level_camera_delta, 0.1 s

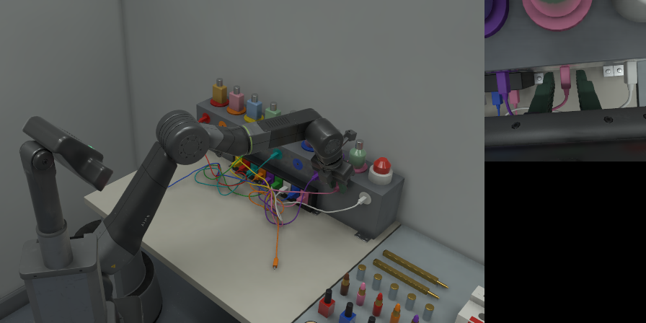R 293 934 1287, 30 90 32, 73 0 -69, 27. Base. Camera 1068, 1 55 83, 100 -2 0

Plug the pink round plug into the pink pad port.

R500498499 B500500500
